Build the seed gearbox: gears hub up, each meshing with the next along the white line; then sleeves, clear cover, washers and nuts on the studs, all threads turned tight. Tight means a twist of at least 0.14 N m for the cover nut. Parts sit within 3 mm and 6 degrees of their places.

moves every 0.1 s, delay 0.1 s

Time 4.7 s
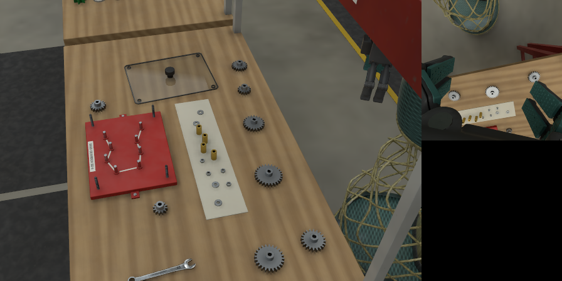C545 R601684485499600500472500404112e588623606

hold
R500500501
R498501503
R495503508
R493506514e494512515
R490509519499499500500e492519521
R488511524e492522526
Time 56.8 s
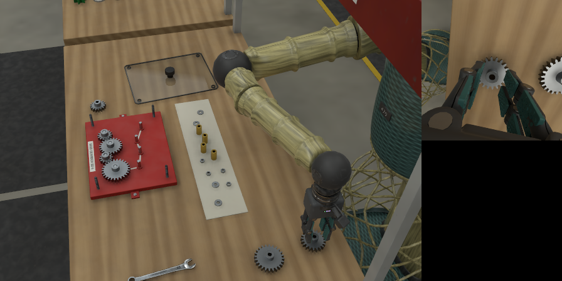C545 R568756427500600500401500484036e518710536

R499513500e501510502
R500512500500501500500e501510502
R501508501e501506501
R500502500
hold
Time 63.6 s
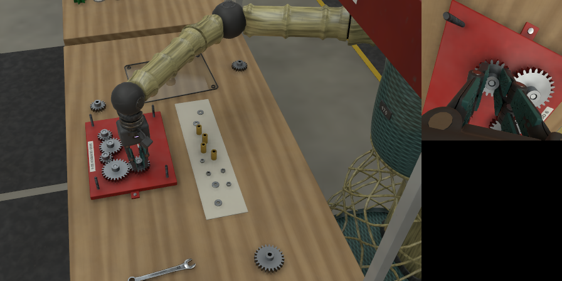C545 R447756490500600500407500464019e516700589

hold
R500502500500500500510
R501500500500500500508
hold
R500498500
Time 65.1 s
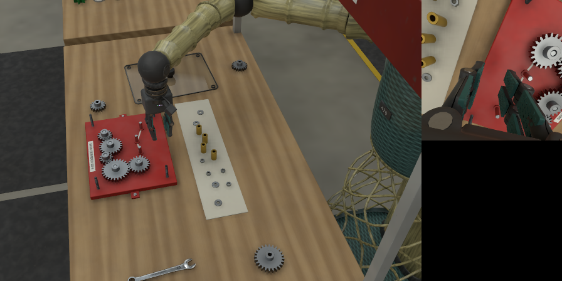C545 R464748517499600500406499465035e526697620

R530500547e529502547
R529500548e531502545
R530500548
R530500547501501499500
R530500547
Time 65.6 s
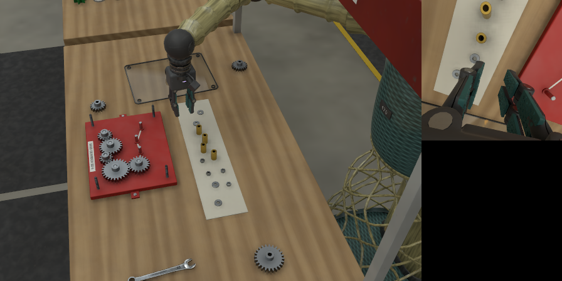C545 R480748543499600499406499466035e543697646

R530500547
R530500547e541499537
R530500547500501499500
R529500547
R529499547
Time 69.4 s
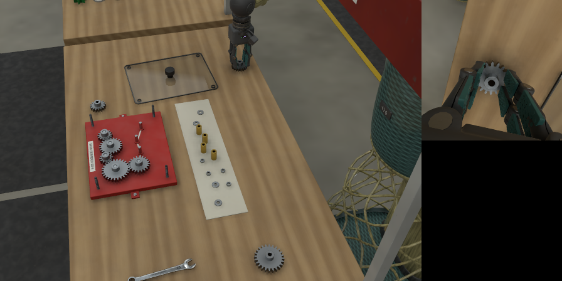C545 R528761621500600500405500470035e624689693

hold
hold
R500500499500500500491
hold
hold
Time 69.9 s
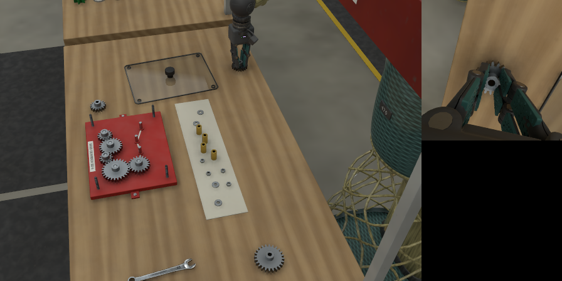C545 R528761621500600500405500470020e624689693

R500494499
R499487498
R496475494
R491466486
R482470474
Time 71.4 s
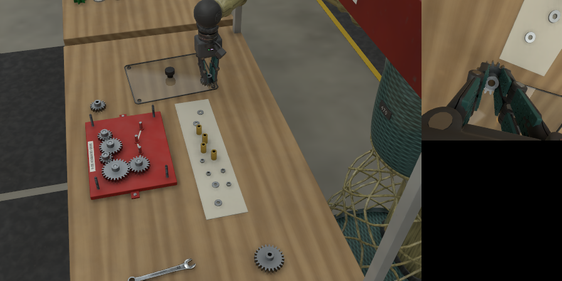C545 R499746580501600500405501469019e572694672

R471499457499499500500
R471500457
R470499457
R470499457e465504463
R471499457e466504460
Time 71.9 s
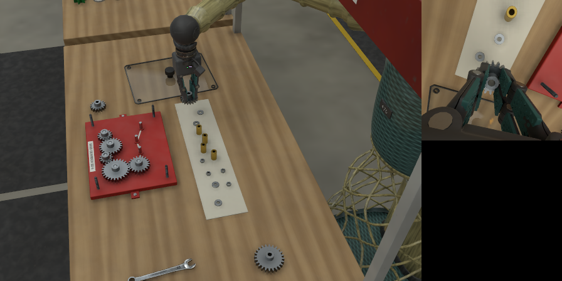C545 R483746556501600500405501468019e549696653

R471499457500499501500e468502459
R470498457e471501459
R470500457
R470499457
R471500457
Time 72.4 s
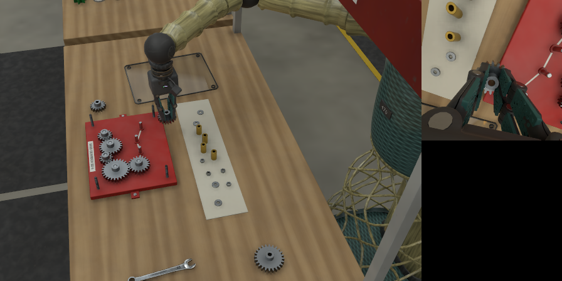C545 R464746530501600500406501467019e532697630

R471499458500499501500
R473500461
R476501466e486504462
R483503477e492505475
R490504488
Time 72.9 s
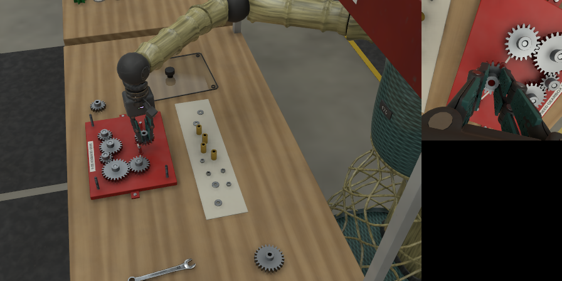C545 R449747508501600500406501466019e520697605

R496501495
hold
hold
R500499501
hold
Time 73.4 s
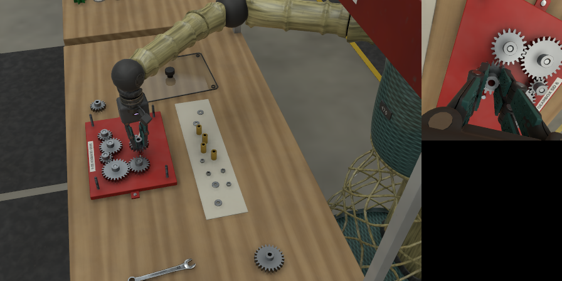C545 R447748505500600500406500466019e519697601

hold
R501499500
R501499501
hold
hold
hold
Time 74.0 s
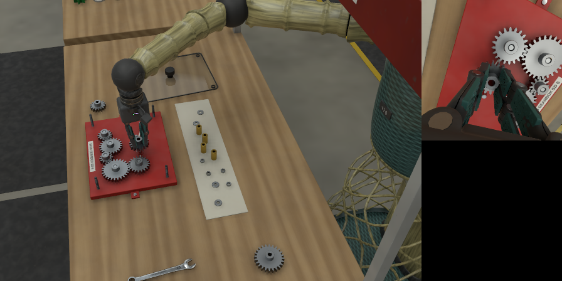C545 R447748505500600500406500466019e519697601

R501499499500499500500
R501500498500498500500
R501502498
R500504499
R500504500
R501504500
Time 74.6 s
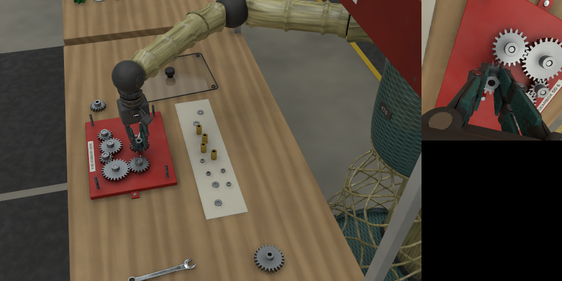C545 R447749505500600500407500464019e519698601

R501504500
R500504500
R500504500
R501504499
R501504499
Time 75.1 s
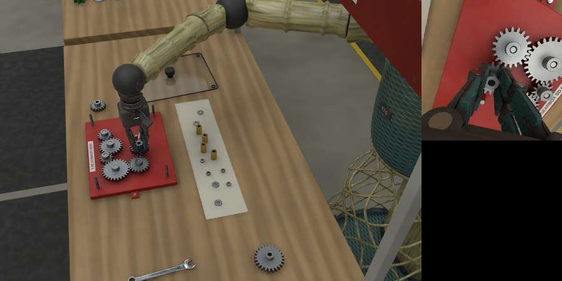C545 R447752505500600500407500464019e519699601

R501504500
R501504500
R500504500
R500504500
R501504500
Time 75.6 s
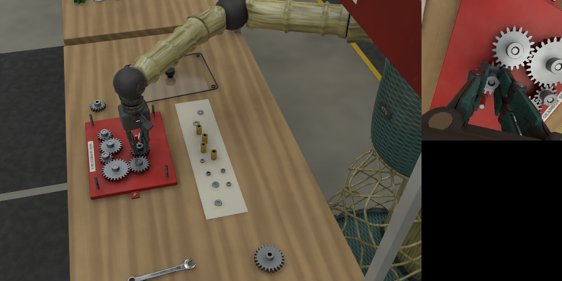C545 R447755505500600500407500464019e519700601

R501503500
hold
hold
R500502500500500500510
R500500501500500500509
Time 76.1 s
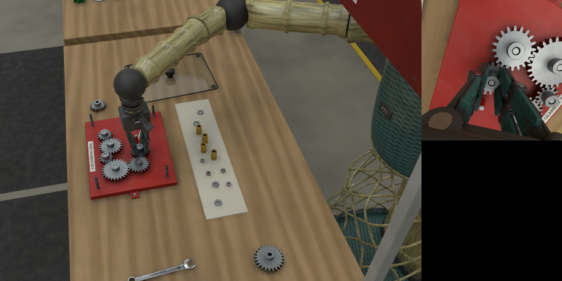C545 R447756505500600500407500464019e519700601

hold
R500498500
R501494499
R499489501
R492486511
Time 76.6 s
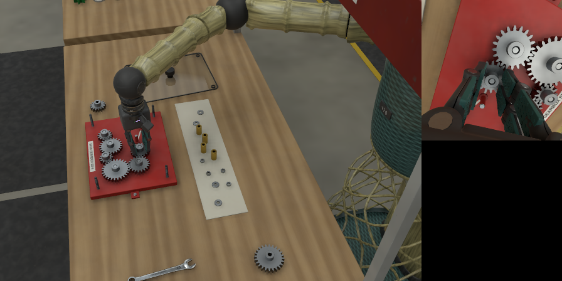C545 R447754505500600500407500464028e519700602

R484486522500500500507
R477490532e504498511
R473496538
R471500540
R470499540
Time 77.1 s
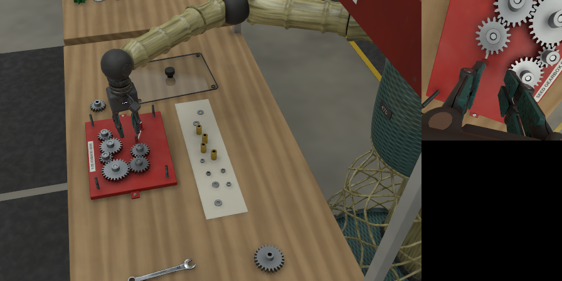C545 R435750521500600500407500464035e520698606

R471499539
R471499539
R471500540e501502501
R471500540
R471502540
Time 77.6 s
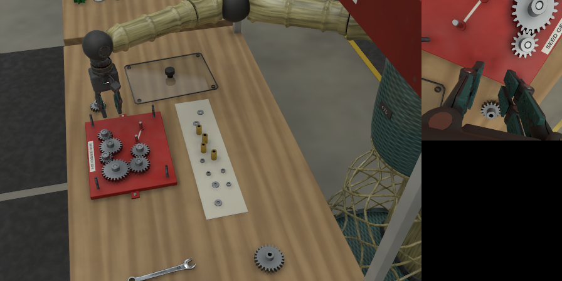C545 R419749543501600499407501464035e521696608

R471502539
R474507534
R479511528
R487513517
R494511507
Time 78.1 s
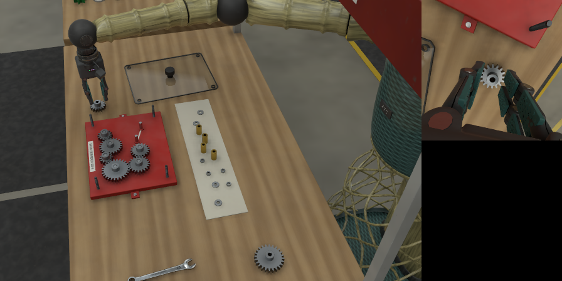C545 R406752561501600499407501464035e519696602

R499506501
hold
hold
R500500500
Re501505501
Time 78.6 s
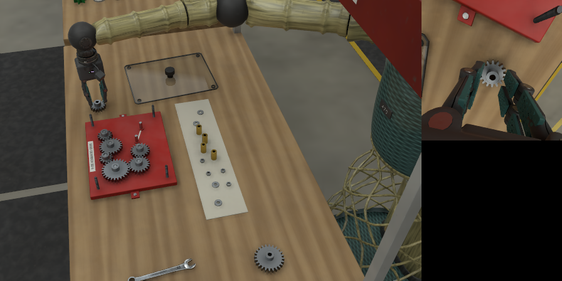C545 R405755563500600500407500464035e519697601

R500504499
R500509499
R500510498
R501510498
R501506499
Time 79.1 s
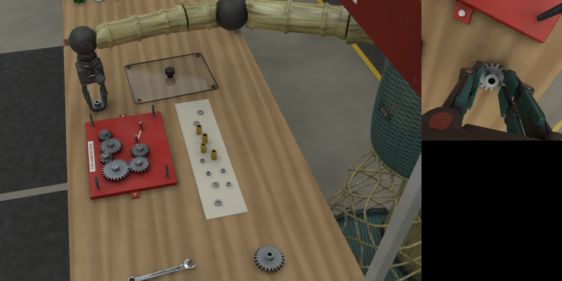C545 R404760563500600500407500464035e519700601

hold
hold
R500499500500501500479
hold
hold
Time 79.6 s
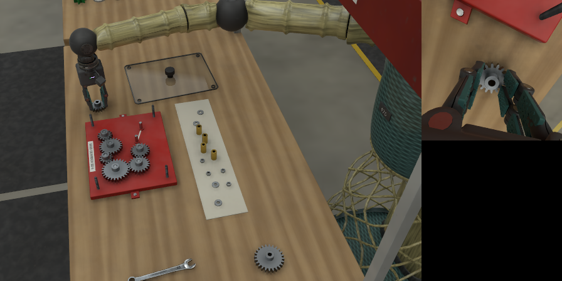C545 R404761563500600500406500465031e519701601

hold
hold
hold
R501499499500500500492
hold
R501499498
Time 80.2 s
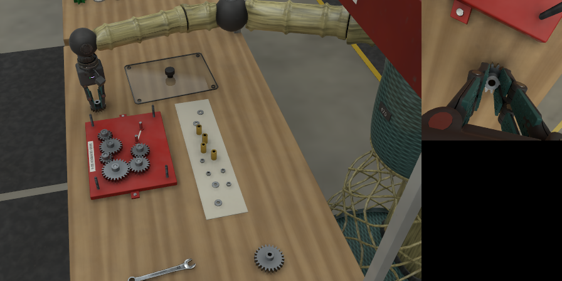C545 R405761563501600500406500465019e519701601

hold
hold
hold
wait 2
R501493499
R502486498
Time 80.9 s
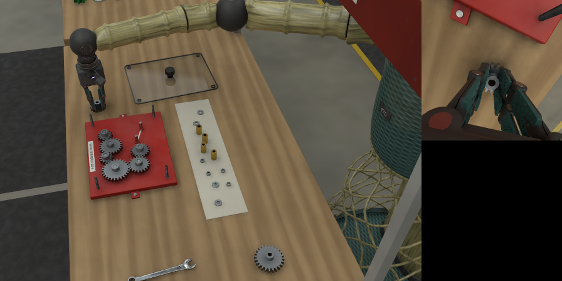C545 R405760562501600500406501465019e519701601

R505475494
R510468488
R520470477
R528479467
R532488462
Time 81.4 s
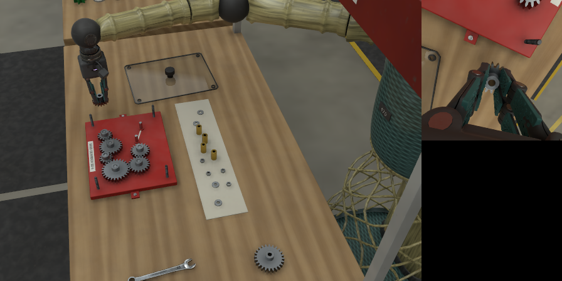C545 R411748555500600500406500465019e520695605

R533495461
R534499460
R533499461499501499500
R533499460
R533500460e499509497
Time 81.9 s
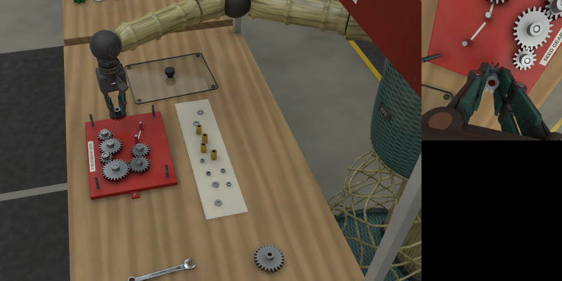C545 R429746534500600500406500466019e522694611

R531501463
R527503468
R519503478500501500500
R511504487
R504503494
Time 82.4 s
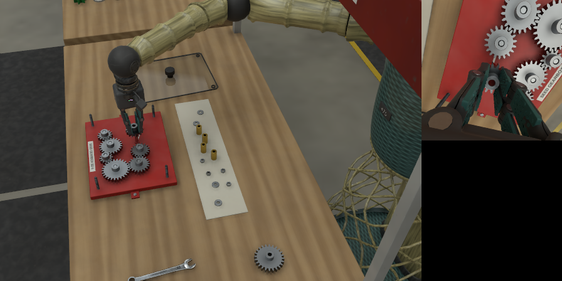C545 R442747518499600500406499467019e522697609

R501501498
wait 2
R500499500
R500501500500499500500
R500503500
R500504500
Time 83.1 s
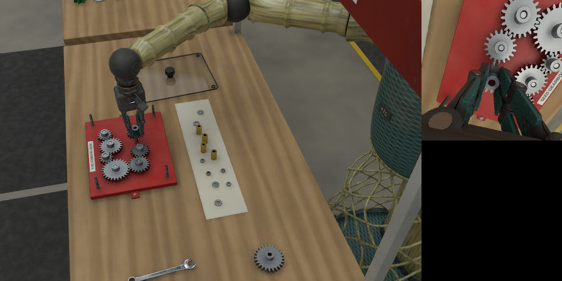C545 R443748517500600500406500466019e521697609

R500504500
R501505500
R501505500
R500504500
R500504499
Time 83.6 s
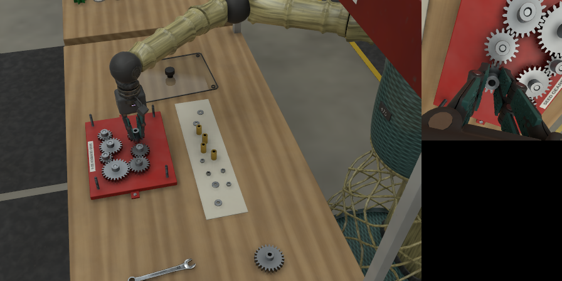C545 R443751517500600500406500466019e522699609

R501504499
R501504500
R500504500
R500504500
R501504500
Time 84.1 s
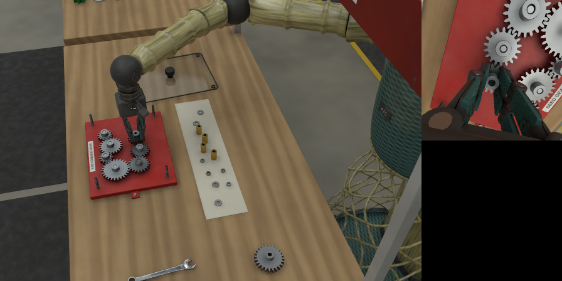C545 R443754517500600500406500466019e522700609

R501504500
R500505499
hold
R501502499
hold
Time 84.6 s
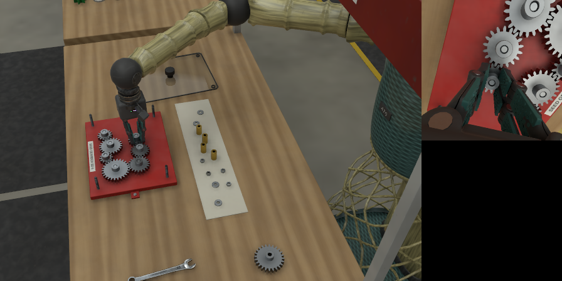C545 R443756517500600500406500466019e522700609

hold
R501501500500500499510
R501500499500500499509
R501499499500500500500
R501498499
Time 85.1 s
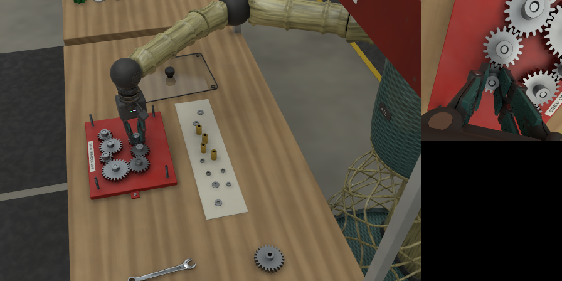C545 R443756517500600500406500466019e522700609

R501493500e500502500
R502486498
R508480492
R515475483500501500508
R525480472
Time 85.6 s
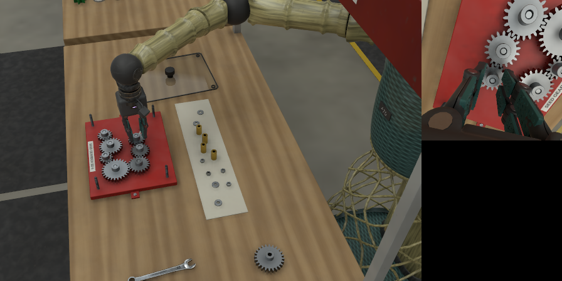C545 R444751516500600500406500466028e522699609

R532488464501501500500
R536496461e495500486
R536499461500501499500e495505484
R536500461
R535499461500502500500
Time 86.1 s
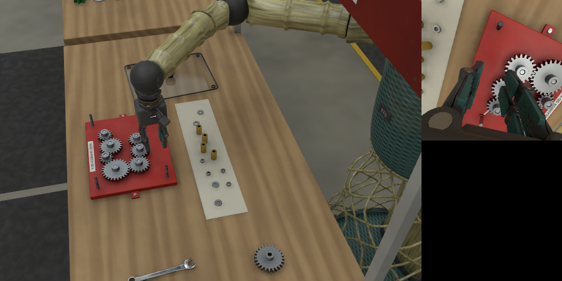C545 R461745497500600500405500468036e519697603

R536501461500502500500
R536499461e494502477
R536499462500501499500e494503475
R536500461e495504475
R536499461499501500500e495503472
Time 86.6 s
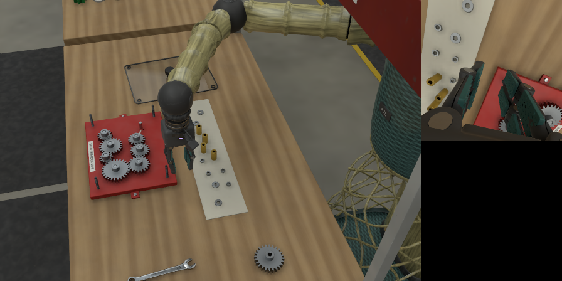C545 R481745476500600500404500471036e516697591

R536499461500502500500e496502472
R536501462500502499500
R535500461
R535500461500501500500
R535499461e498500463
